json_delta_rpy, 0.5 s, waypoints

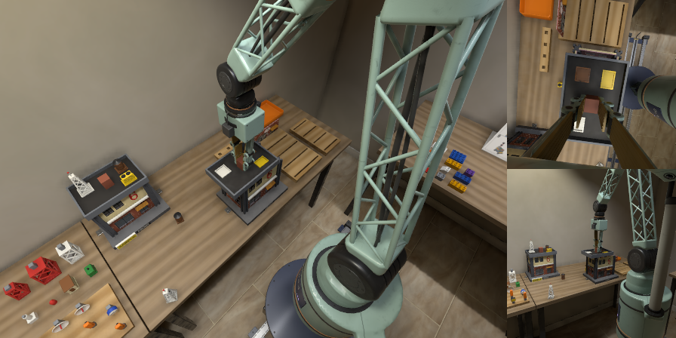R 365 -349 234, 0 0 -100, -73 68 0, 31. Base. Camera 308 202 930, 2 -60 -80, -100 -4 1

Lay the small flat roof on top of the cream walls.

{"arm": {"position": {"x": 1.1, "y": -0.9, "z": -2.0}, "rotation": {"roll": -0.3, "pitch": -0.1, "yaw": 0.0}, "grip": 0.00}, "base": {"forward": 0.0, "left": -0.1, "turn_left": 0.0}}
